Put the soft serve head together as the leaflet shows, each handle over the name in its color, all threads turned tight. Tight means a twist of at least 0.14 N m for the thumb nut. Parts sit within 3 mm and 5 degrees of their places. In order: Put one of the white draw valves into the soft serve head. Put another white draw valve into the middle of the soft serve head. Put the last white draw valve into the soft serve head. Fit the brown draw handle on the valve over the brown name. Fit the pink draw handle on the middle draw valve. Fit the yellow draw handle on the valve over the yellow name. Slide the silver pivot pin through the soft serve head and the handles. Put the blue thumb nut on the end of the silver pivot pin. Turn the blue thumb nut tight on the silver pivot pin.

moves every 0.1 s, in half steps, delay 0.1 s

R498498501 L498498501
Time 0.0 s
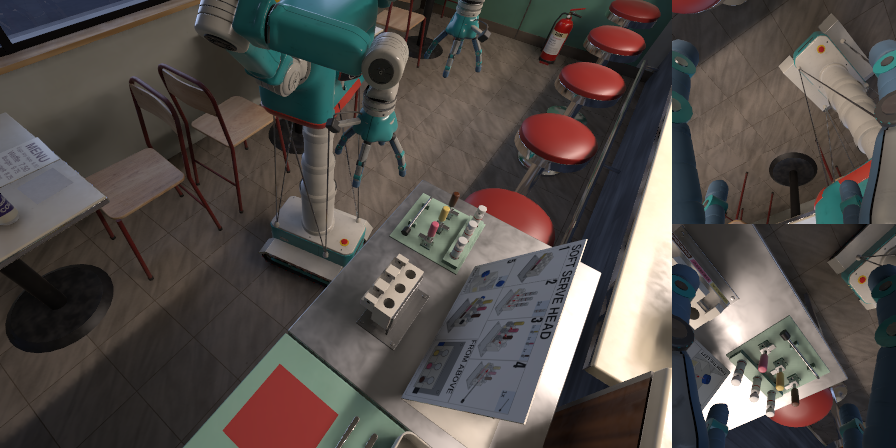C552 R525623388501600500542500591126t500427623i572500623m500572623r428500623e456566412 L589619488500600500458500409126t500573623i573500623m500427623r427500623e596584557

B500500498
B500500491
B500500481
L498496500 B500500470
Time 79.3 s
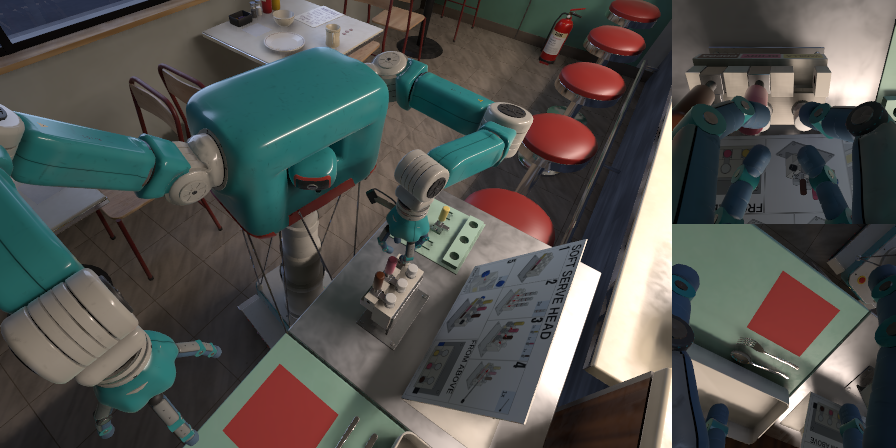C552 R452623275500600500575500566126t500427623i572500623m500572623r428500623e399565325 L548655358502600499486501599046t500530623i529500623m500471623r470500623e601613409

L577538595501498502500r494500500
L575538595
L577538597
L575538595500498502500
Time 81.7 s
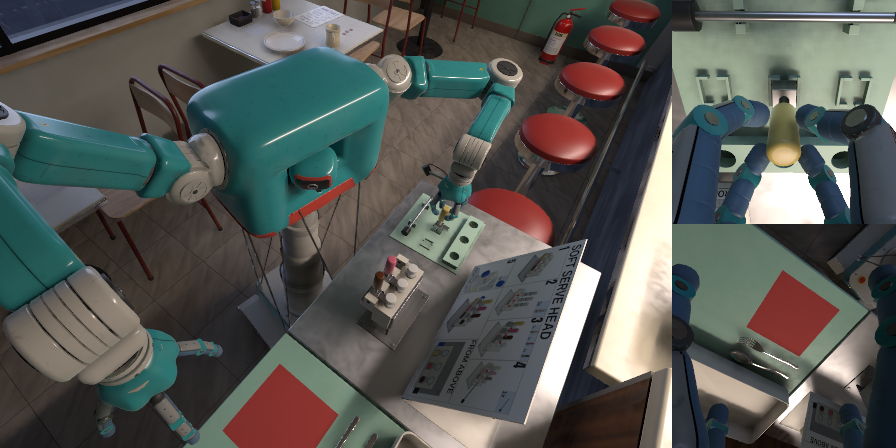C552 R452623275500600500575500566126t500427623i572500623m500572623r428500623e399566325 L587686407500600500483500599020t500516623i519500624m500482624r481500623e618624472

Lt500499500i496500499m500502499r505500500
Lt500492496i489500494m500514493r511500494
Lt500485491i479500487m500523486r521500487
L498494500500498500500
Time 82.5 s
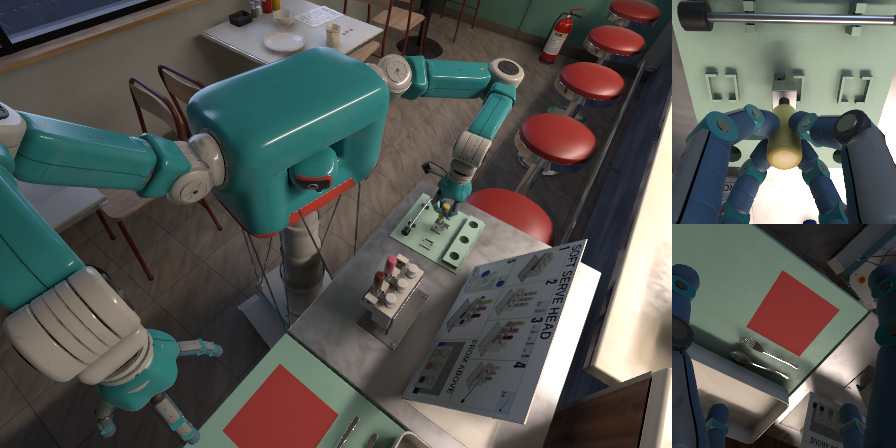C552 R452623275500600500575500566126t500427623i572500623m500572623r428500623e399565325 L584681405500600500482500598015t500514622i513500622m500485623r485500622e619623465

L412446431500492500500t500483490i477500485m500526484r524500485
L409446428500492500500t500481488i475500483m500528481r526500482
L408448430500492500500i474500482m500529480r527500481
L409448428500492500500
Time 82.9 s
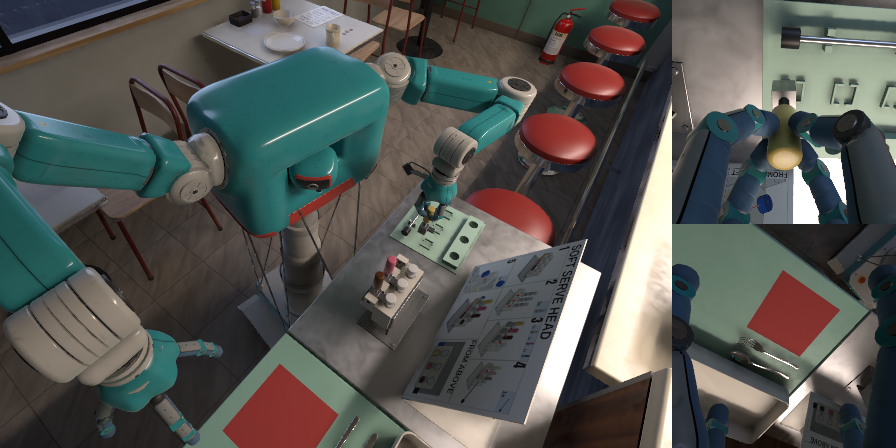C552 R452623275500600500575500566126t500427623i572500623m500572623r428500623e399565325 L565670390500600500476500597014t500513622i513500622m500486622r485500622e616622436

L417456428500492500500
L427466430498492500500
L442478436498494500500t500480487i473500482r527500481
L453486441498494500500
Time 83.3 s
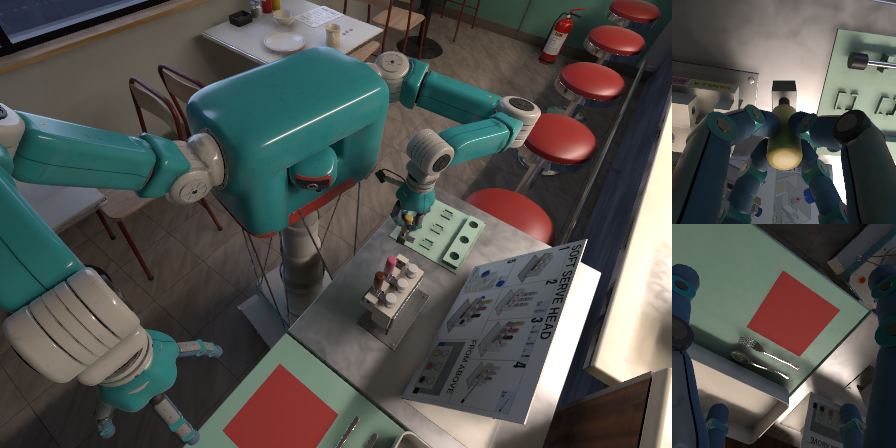C552 R452623275500600500575500566126t500427623i572500623m500572623r428500623e399565325 L549662375501600500470500595014t500513622i513500622m500486622r485500622e605618414

L463492448
L473496458500496502500
L484498471
L490498483
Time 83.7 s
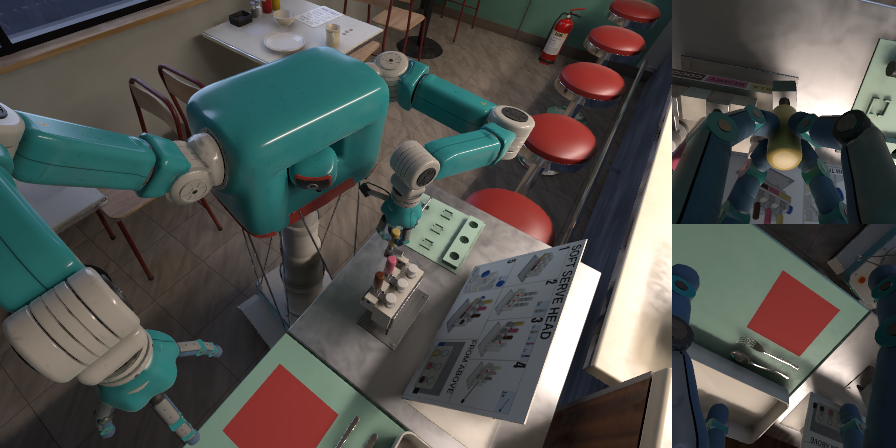C552 R452623275500600500575500566126t500427623i572500623m500572623r428500623e399565325 L542661364500600500467500594014t500513622i513500622m500486622r485500622e599618406

L494498492498500500500
hold
hold
hold
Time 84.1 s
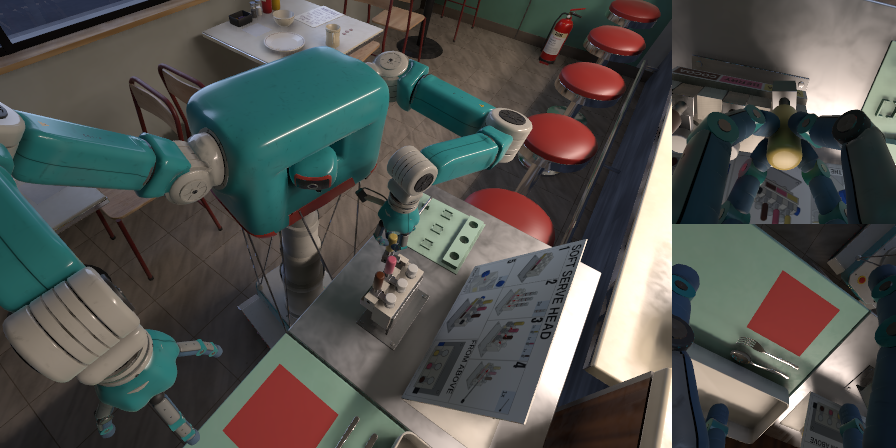C552 R452623275500600500575500566126t500427623i572500623m500572623r428500623e399565325 L541661362500600499467501594014t500513622i513500622m500486622r485500622e598618405

L505502497500500498500
L508506494
L504504493
L499500494
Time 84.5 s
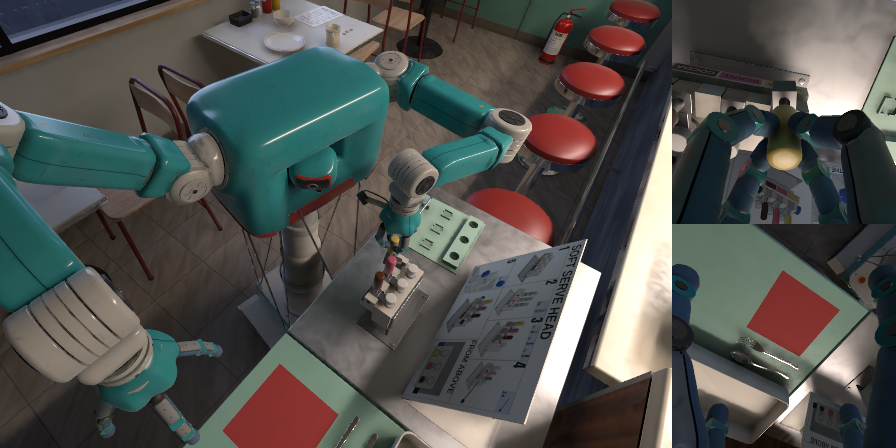C552 R452623275500600500575500566126t500427623i572500623m500572623r428500623e399565325 L542662361501600500467501594014t500513622i513500622m500486622r485500622e598618405

L501498496500502500500
L505498497500506500500
L509500498500516500500
L511500499498526500500
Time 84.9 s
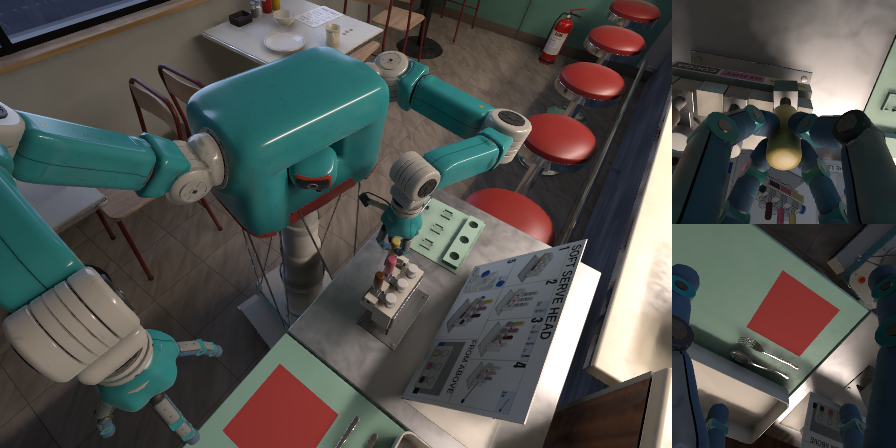C552 R452623275500600500575500566126t500427623i572500623m500572623r428500623e399565325 L543663360501600500472501596014t500513622i513500622m500486622r485500622e598618405

L511502497498526500500
L509502496500520498500
L509500496500512498500
L510498494
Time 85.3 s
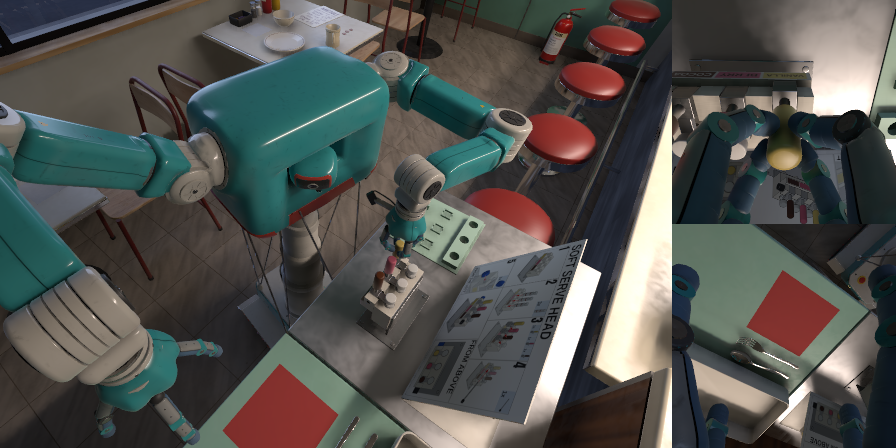C552 R452623275500600500575500566126t500427623i572500623m500572623r428500623e399565325 L545663359502600499487501599014t500513622i513500622m500486622r485500622e599618406

L510498494
L508498494
L505498497
hold
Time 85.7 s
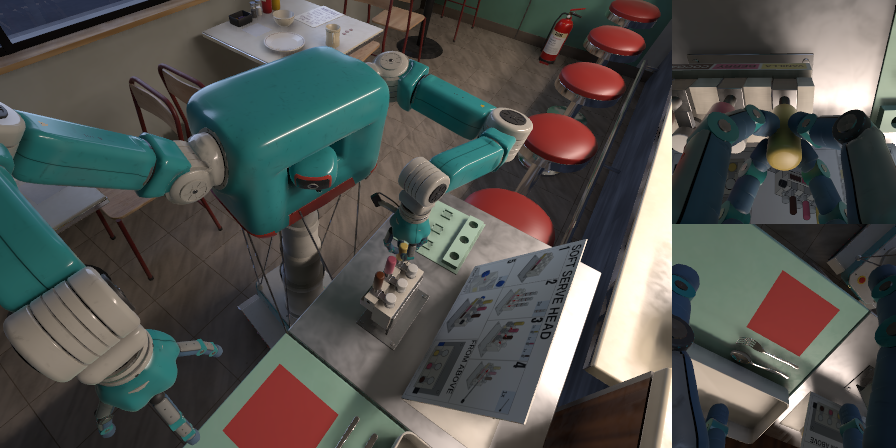C552 R452623275500600500575500566126t500427623i572500623m500572623r428500623e399565325 L547664358502600499488501599014t500513622i513500622m500486622r485500622e599618406

L500498500
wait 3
R498500501500502498500 Li474500482r528500480
R494504501501504496500
R492510500501506494500e487508503
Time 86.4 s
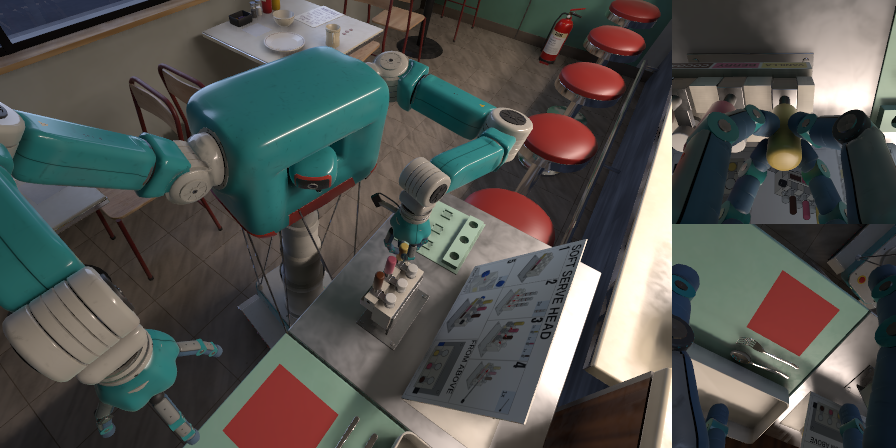C552 R452623275501600500575499566126t500427623i572500623m500572623r428500623e398566325 L547664358501600499487501599014t500513622i513500622m500486622r485500622e599618406

R490516500502508490500e483510504
R489520501503510488500e477514502
R487526503503510486500e471518501
R488534505506512483500e467524500
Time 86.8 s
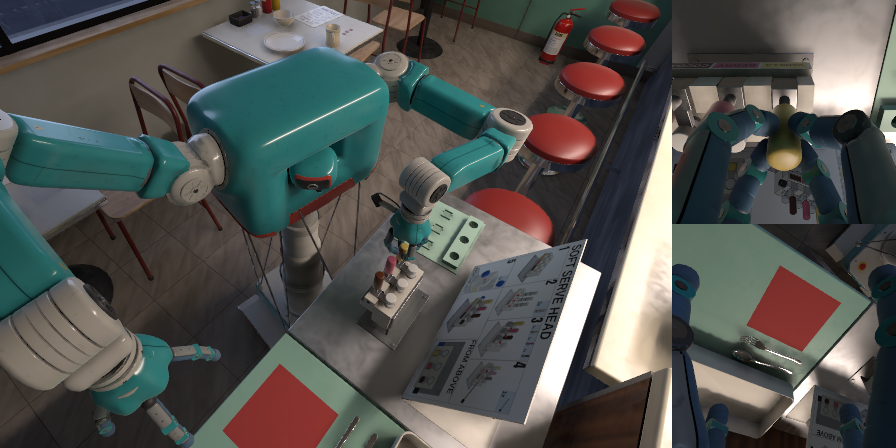C552 R450628275509600502579492561126t500427623i572500623m500572623r428500623e393569326 L547664358502600499487501599014t500513622i513500622m500486622r485500622e599618406

R494540507509514482500
R500546510511516480500
R506550516512516478500e467538494
R516554520514514477500e467544490
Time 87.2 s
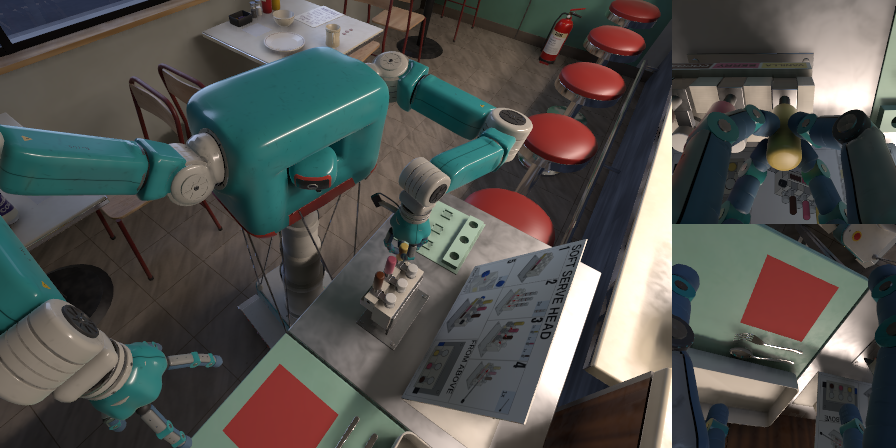C552 R449637277523597507583477551126t500427623i572500623m500572623r428500623e386576325 L547664358501600499487501599014t500513622i513500622m500486622r485500622e599618406

R526558527516512475500e473548485
R537560534519512474500e478548482
R548558541523512475500e483550477
R554554546524510477500e490550473
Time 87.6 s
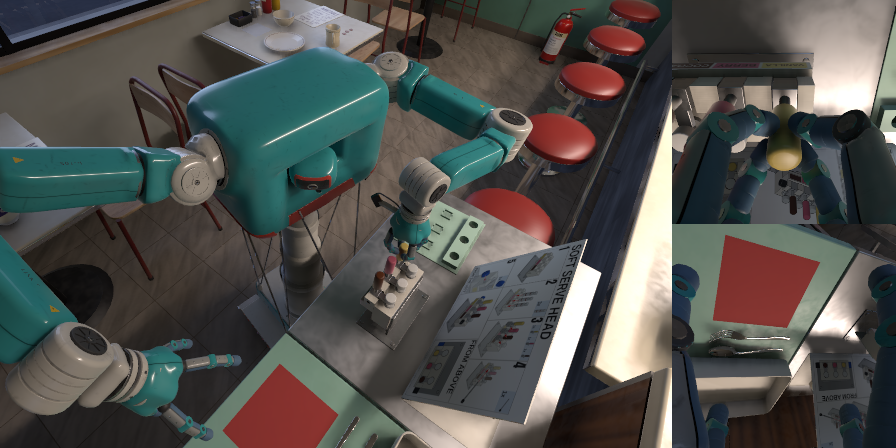C552 R456650283542589516581455539126t500427623i572500623m500572623r428500623e381586321 L547663358502600499487501599014t500513622i513500622m500486623r485500622e599618406

R561552554524506479500e497550470
R567546562523504481500
R569540571527504482500
R566534574526502486500e516536467
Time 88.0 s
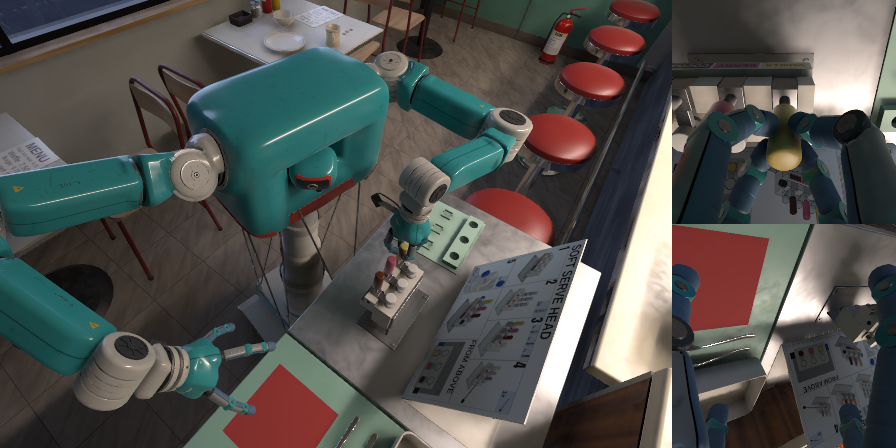C552 R470660296555578529574438525126t500427623i572500623m500572623r428500623e382596314 L547664358502600499487501599014t500513622i513500622m500486622r485500622e599618406

R563528577526500488500e525530465
R562520581525498490500e534524463
R554518581524498496500e531522466
R541512574519498498500e532516471
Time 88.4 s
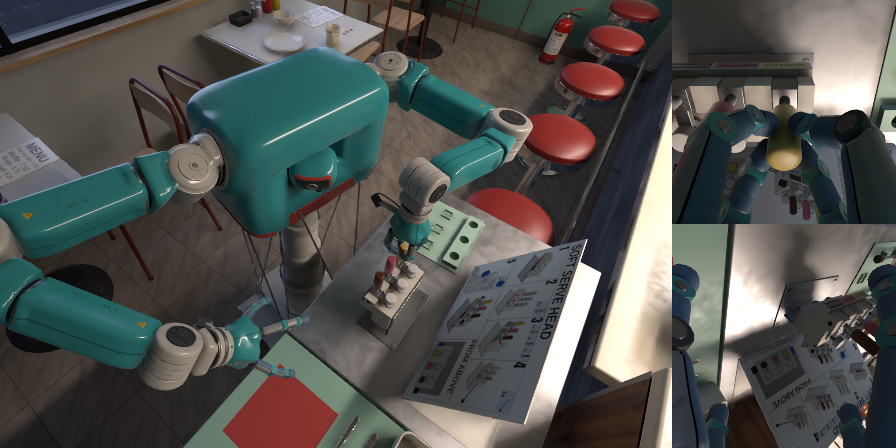C552 R484666312561566543569428513126t500427623i572500623m500572623r428500623e388602307 L547664358502600499487501599014t500513622i513500622m500486622r485500622e599618406

R534510572519496498500e533510473
R527506566516496500500e531504477
R522506561514496503500e534502478
R516504551512498503500e527500482
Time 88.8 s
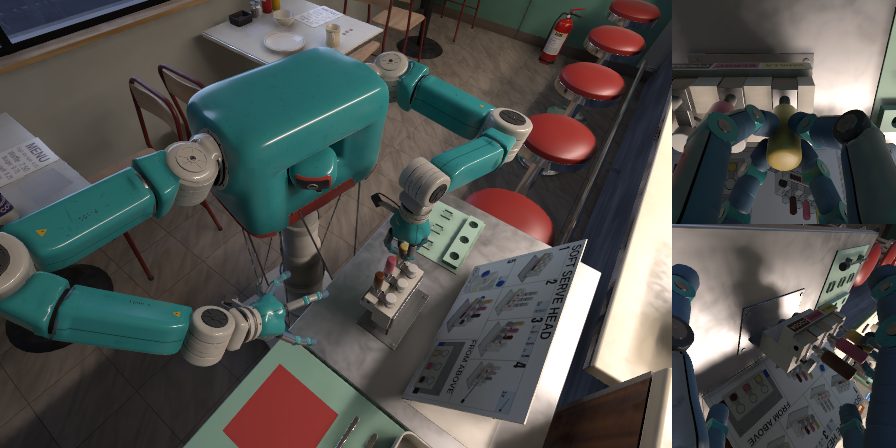C552 R491668328560560553568427505126t500427623i572500623m500572623r428500623e395603302 L547663358502600499487501599014t500513622i513500622m500486623r485500622e599618406

R510502544510498502500e526496486
R506500534507498504500 Lt500480486i474500483m501530479
R504500526
R502500519503500503500
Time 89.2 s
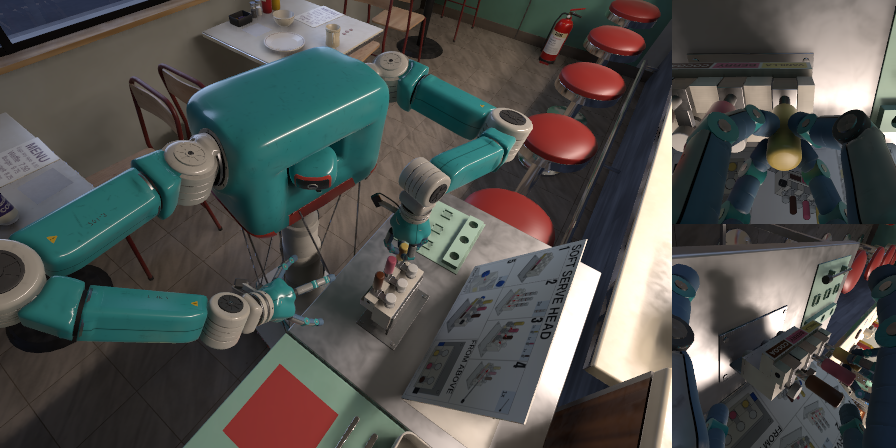C552 R493669336557558558570429501126t500427623i572500623m500572623r428500623e399603299 L547664358502600499487501599014t500513622i513500622m500486622r485500622e599618406

Lt500479486i473500482m501531478r530500478
R499498504 Lt500478485i472500481m501532477r531500477
Li472500480m501532476r531500476
Lm501532476
hold
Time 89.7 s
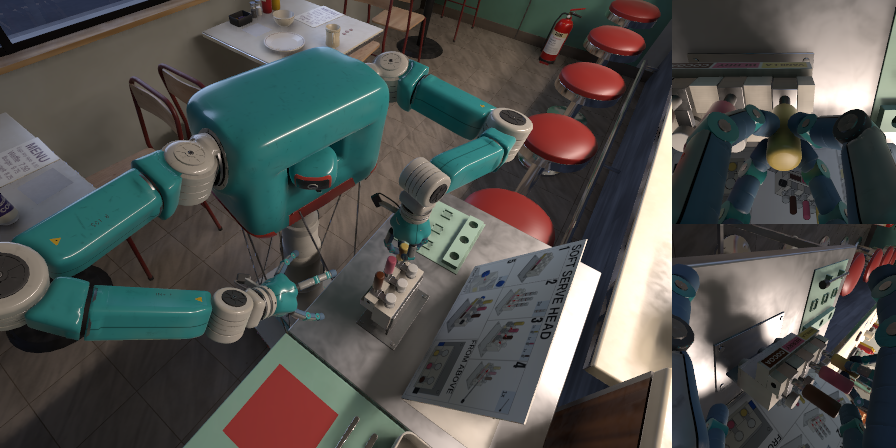C552 R493669338557558559571430500126t500427623i572500623m500572623r428500623e400603299 L547664358502600499487501599014t500513622i513500622m500486622r485500622e599618406

hold
hold
R500496502
R500494502
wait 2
R512502519t500502500i499500500m500499500r501500500 Lt500480487i474500483m501530479r528500479
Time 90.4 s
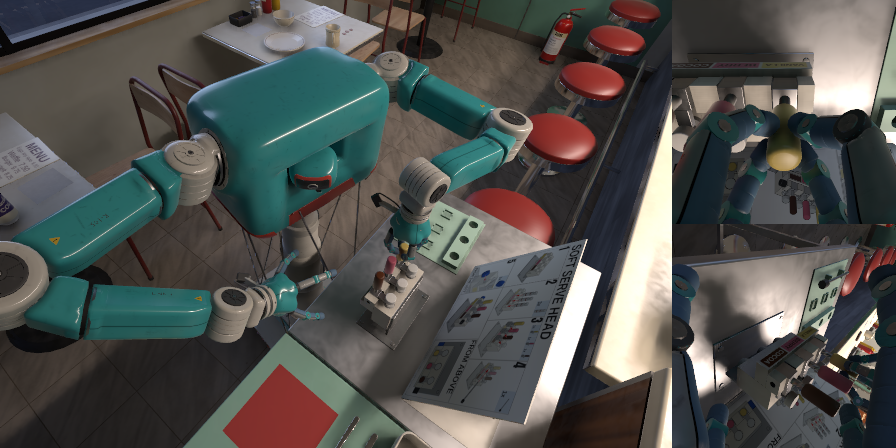C552 R493669338557558559571430500126t500427623i572500623m500572623r428500623e400603299 L547664358502600499487501599014t500513622i513500622m500486622r485500622e599618406

R526508537t500510500i490500500m500490500r510500500 L500498502500498500500t500490495i487500494m501515493r514500493
R535514550t500512500i488500500m500488500r512500500 Lt500501500i500500501m500500501r500500501
R540514555t500511500i489500500m500489500r511500500 L501492502500500500500t500502500i502500500m500498500r498500500
R541514560t500508499i490500499m500490499r510500499 L500472502500502500500t500503499i503500499m500497499r498500499
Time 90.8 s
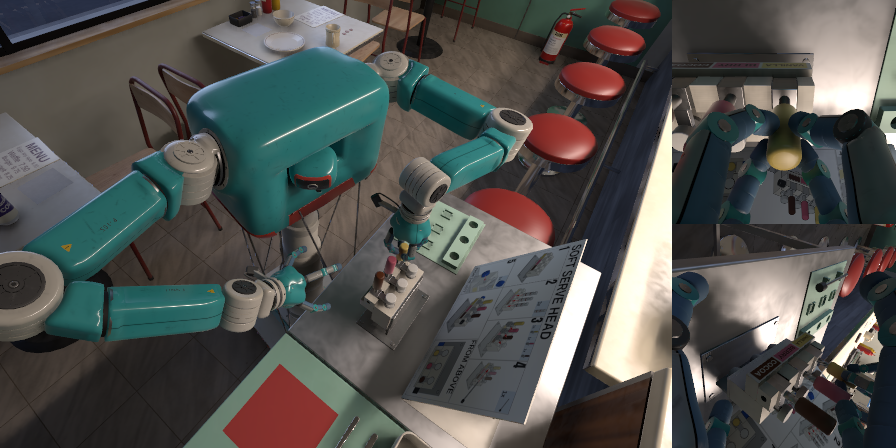C552 R499671346557558559571430500112t500437624i562500624m500562624r438500624e411604294 L547663358501600499486501599017t500515622i514500623m500484624r484500623e599618406

R543514558t500506500i489500500m500489500r511500500 L504452507500500500500t500503499i503500499m500497499r497500499
R541514560t500505500i489500500m500489500r511500500 L526450535500490500500t500510501i511500500m500490500r490500500
R541514560498500500500t500505500i488500500m500488500r512500500 L551462568500474500500t500518502i519500501m500482501r482500501e551450570
R543514558t500506500i496500500m500496500r504500500 L562480581500440502500t500520501i522500501m500480500r480500501e556456588
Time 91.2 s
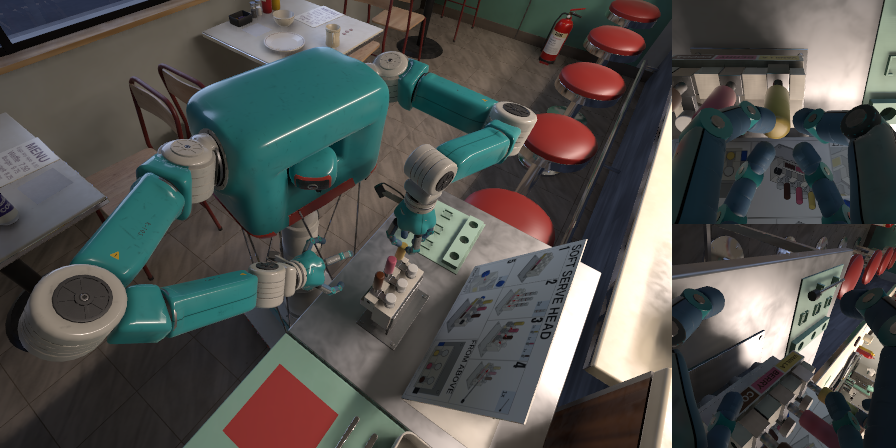C552 R508675359557557559571430500093t500445623i551500623m500551623r449500623e437599291 L551655362501600499482501598029t500521622i520500622m500479623r478500622e605611413

R544514556t500507500i496500500m500496500r504500500 L561490579500412502500t500515500
R545516552t500508500i497500500m500497500r503500500e606510520 L556498574501400502500t500508500
R547516551t500501500i493500499m500493499r507500499e594518521 L559498570500396502500i504500500m500496500
R549516551t500511499i477500496m500477496r523500496e588520526 L563504563500396502500r498500500
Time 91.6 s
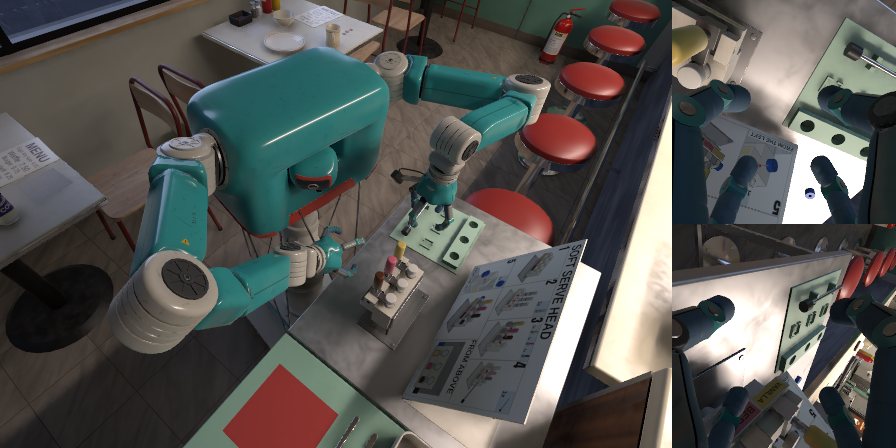C552 R518679370557558559571430500079t500453623i545500623m500545623r455500623e461600295 L564654379500600500427501568063t500539623i539500623m500462623r462500623e615607433

R551514552t500503500i499500500m500499500r501500500e586516534 L568508550500396502500
R552516550t500511499i490500499m500490499r510500499e583514539 L574518526502396500500
R552516546t500498500i511500501m500511501r489500501e574516541 L579526507502396500500
R553518544e568518542 L583532496500396500500
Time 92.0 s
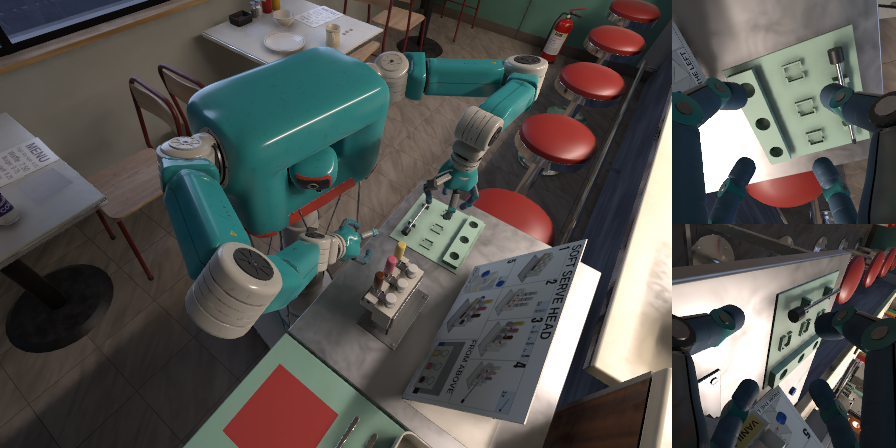C552 R529683381557558559571430500061t500460623i535500622m500535622r465500622e479603302 L579657387500600500400500498065t500539623i539500623m500461623r461500623e618608449

R555518543 L586532494500396500500
R557520537 L586532493500396500500
R558524531 L586532493500396500500
R560524525 L586532493500396500500
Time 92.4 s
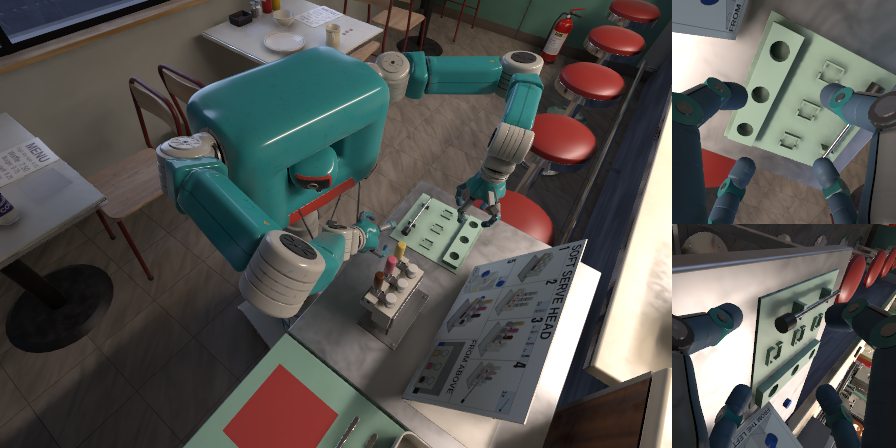C552 R541687389557558559571430500073t500457623i543500623m500543623r457500623e490608310 L598665386500600500430500428065t500539623i539500623m500461623r461500623e619611455

R557524520 L586532493500398500500
R550522514499500498500e527526525 L584532494500398500500e501512502
R539518510e519522521 L584532492500398500500e503522497
R527512507e511518513 L584532492500398500500
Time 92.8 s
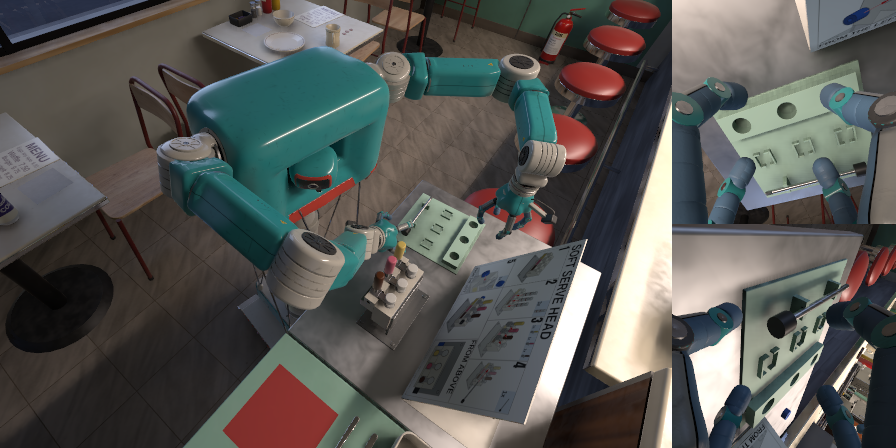C552 R553693393557557559571429500074t500457623i544500623m500544623r456500623e496614316 L617672385499600500499500400065t500539623i539500623m500461623r461500623e619614456

R517506504e505512505 L584532492500396500500
Re506504508 L584532492500396498500
R500500502 L584534494500398498500
L580530493498404500500
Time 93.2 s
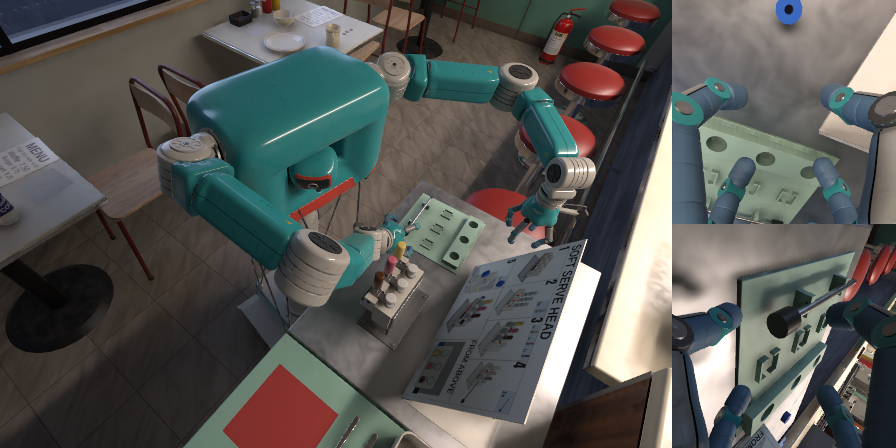C552 R557694394557557559571429500074t500456623i544500623m500544623r456500623e497615317 L636680383500600500569500428065t500539623i539500623m500461623r461500623e619619452

L569532494498414500500
L548544489500432500500
L527556484500452500500
L508554483500474498500
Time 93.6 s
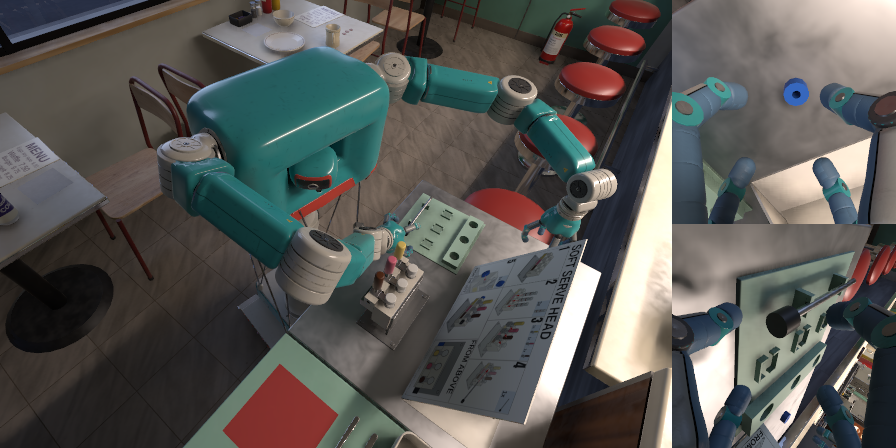C552 R557695394557557558571429500074t500456623i544500623m500544623r456500623e497615317 L649689381499600500597501477065t500539623i539500623m500461623r461500623e617625444

L497542487500490498500
L492528490
L493516494
L496506499
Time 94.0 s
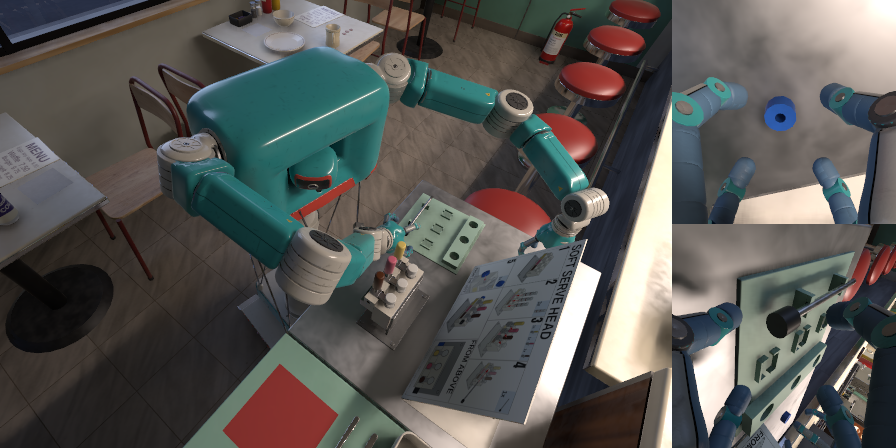C552 R557695394557557558571429500074t500456623i544500623m500544623r456500623e497615317 L649698378500600500599500485065t500539623i539500623m500461623r461500623e616629441

hold
hold
hold
R506500518t500508500i492500500m500492500r508500500 L497514503t500491500i492500500m500508500r509500500
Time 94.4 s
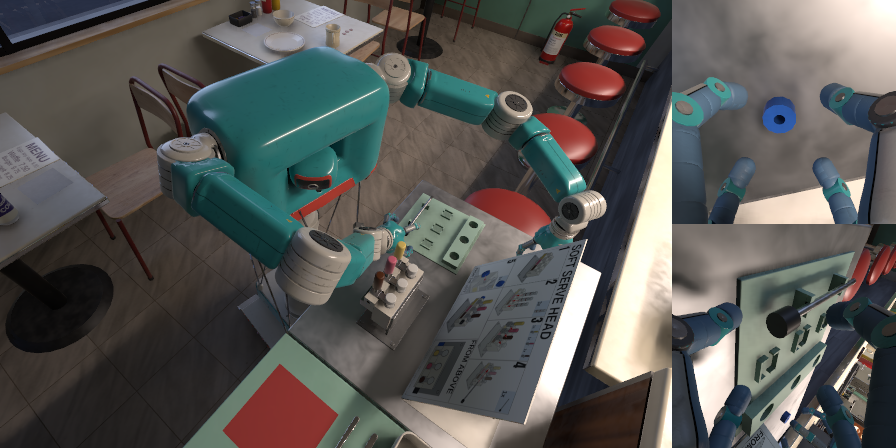C552 R557695394557557558571429500074t500456623i544500623m500544623r456500623e497615317 L648699378500600500599500485065t500539623i539500623m500461623r461500623e616629441

R512504534502500500500t500512500i488500500m500488500r512500500 L495528505t500488500i488500500m500512500r512500500
R518510537t500512500i488500500m500488500r512500500 L494532507t500488500i488500500m500512500r512500500
R518514527t500512500i488500500m500488500r512500500 L497524503t500487500i488500500m500512500r512500500
R514514518t500512500i488500500m500488500r512500500 L500514500t500487500i488500500m500512500r512500500
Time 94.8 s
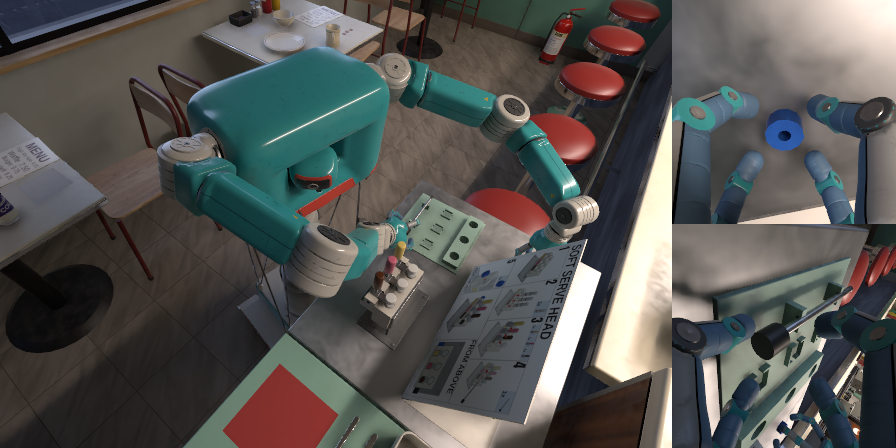C552 R560697400557557559571429500050t500469623i532500623m500532623r468500623e501618322 L648705378500600500599500485040t500526623i528500623m500472623r472500623e616633441

R509510513t500512500i489500500m500489500r511500500 L500508500t500493500i492500500m500507500r507500500
R504504507t500512500i488500500m500488500r512500500 Lt500491496i485500494m500514494r515500494
Rt500507500i488500500m500488500r512500500 Lt500480489i471500483m500529483r529500483
Rt500505497i494500497m500494497r507500497 L498502501t500474482i464500473m500536473r536500473
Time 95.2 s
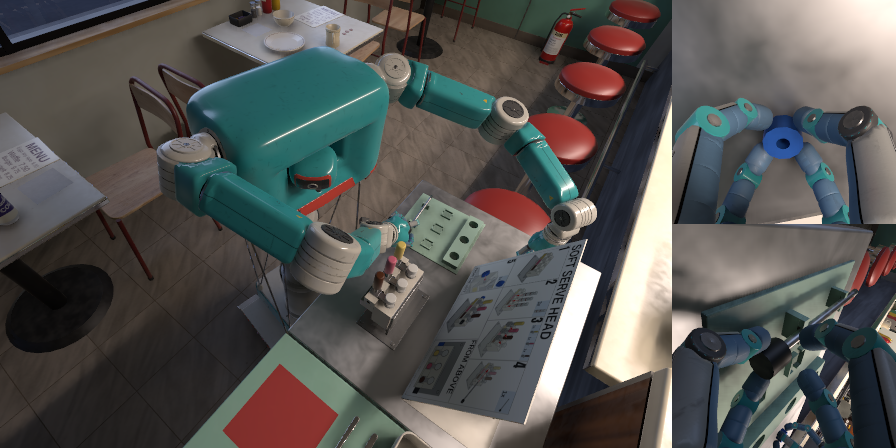C552 R561699402557557559571429500027t500480624i519500623m500519623r477500624e502620324 L648706378500600500599500485019t500516622i517500621m500483621r484500621e615633440

Rt500516491i481500489m500481489r522500487 Lt500476485i468500477m500532477r532500477
R500498502t500526482i472500477m500472477r534500474 Lm500532477r532500477
Rt500521487i479500485m500479485r530500480 L500496502i469500478r531500477
Rt500517491i492500495m500491495r523500487 L499478504m500531478r531500478
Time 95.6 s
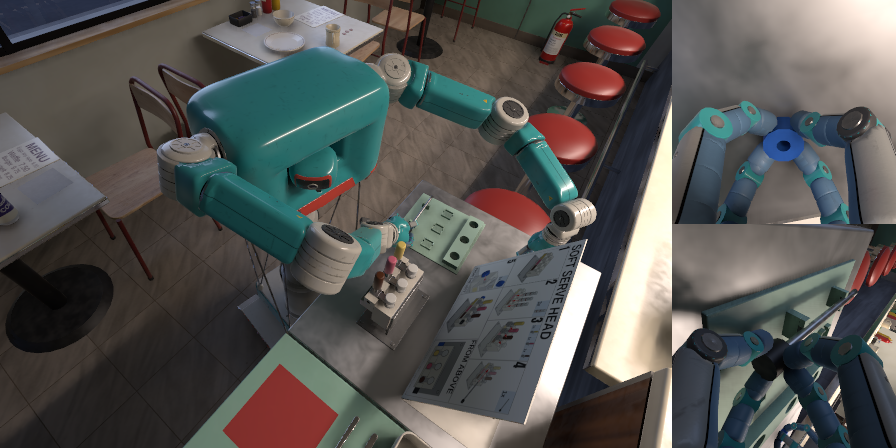C552 R562699402557557559571429500014t500481623i508500616m500508616r480500622e502621324 L648706378500600500599500485018t500515621i516500621m500484621r484500621e615633440

R498494500t500520488i491500495m500490494r527500483 L501456504
R496478499503500497500i490500495r528500483 L506438510t500478486i470500479m500531479r530500479
R494462499508500494500t500521488m500489494r529499482 L509436513
R489452495513500491500t500521487i489499493m499488493r529499481 L511444515t500479487i471500480m500530480r529500480
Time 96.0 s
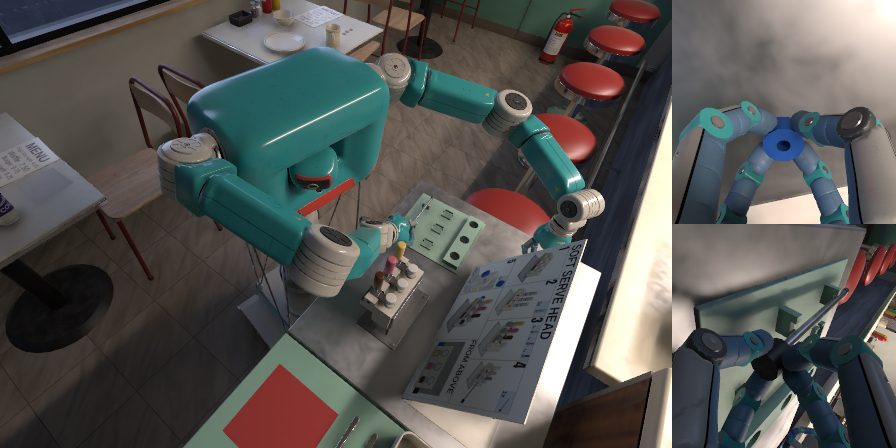C552 R561695402558554561569428498014t500481622i508500616m500508617r480500622e500620321 L649695380500600500599500485018t500515621i516500621m500484621r484500621e617628443

R487448493513500491500t500521487i488499492m499487492r530499480 L509456515
R487454493513500491500t500523485i486499490m499486490r532499478 L507470512t500480487i472500481m500529480
R488462497510500492500t500525483i483499488m499483487r534499475e474506471 L504480507r528500481
R490474498507500496500t500526482i482499486m499481485r536499472e487504486 L501490504i473500482m500528481
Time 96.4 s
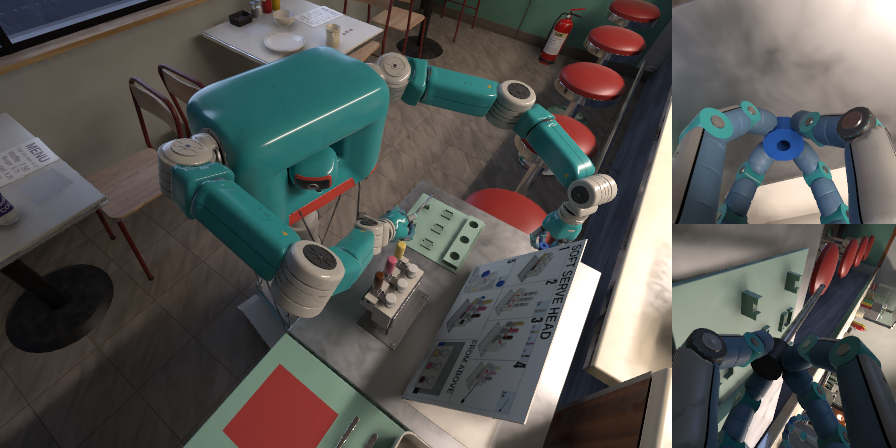C552 R559685400562545565564424491013t500482622i507500616m500508617r480500622e494622314 L651689382500600500599500485018t500515621i516500621m500484621r484500621e618624446

R494482499505500497500i482499486m499481485r536499472 Lt500480488
Ri482499486m499481485r536499472
Ri482498486m499481485r536499472
Ri482498487m499481486r536498473
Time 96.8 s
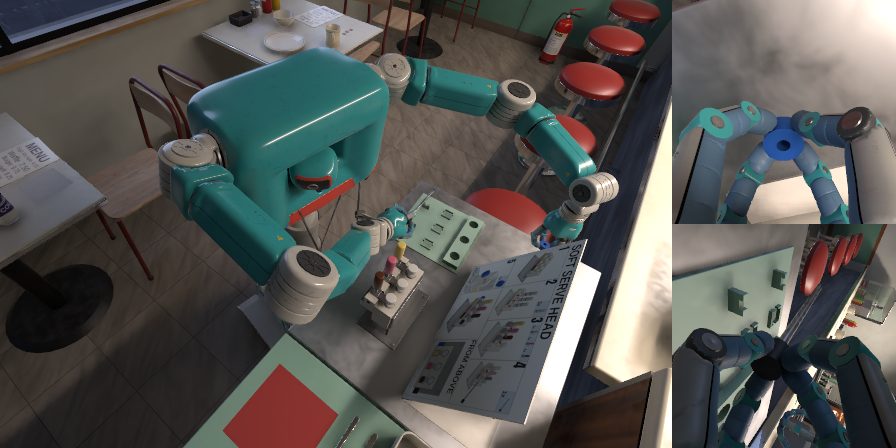C552 R558683400562542566564424489013t500482622i507500616m500508617r480500622e493622313 L651689382500600500599500485018t500515621i516500621m500484621r484500621e618624446

Ri482498487m499481486r536498473
Ri482498487m498481486r536498473 Lm500528482r527500483
Ri482498486m498481485r536498472
R496496499i482498486m498481485r536498472 L498496501500498502500
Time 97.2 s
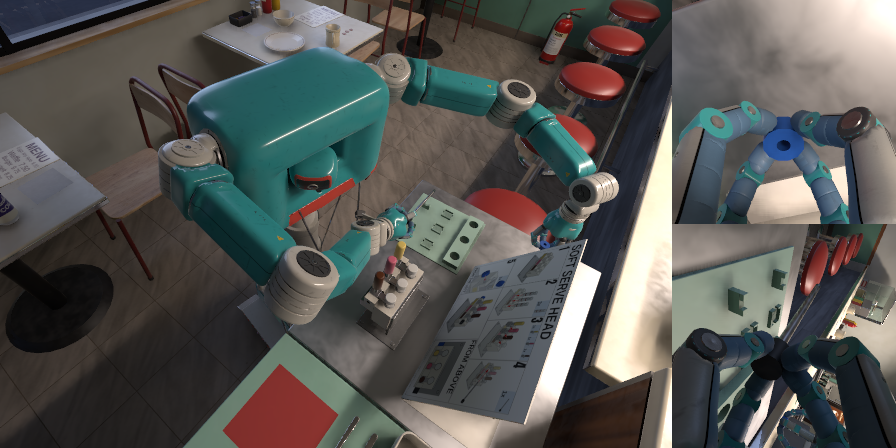C552 R558683400562542566564424489013t500482622i507500617m500508617r480500622e493622313 L651689382500600500599500485018t500515621i516500621m500484621r484500621e618624446

R481490485506500501500i482498486m498481485r536498472 L483492504496482507500t500481488i474500483r527500482
R459484465511500505500i482498486m498481485r536498472 L465488510493462513500
R434478442517502506500i482497486m498481486r536498472 L445482515486440521500i474500484m500527483r526500483
R417472426520502509500i482497486m498481486r536498472 L430476518483422529500
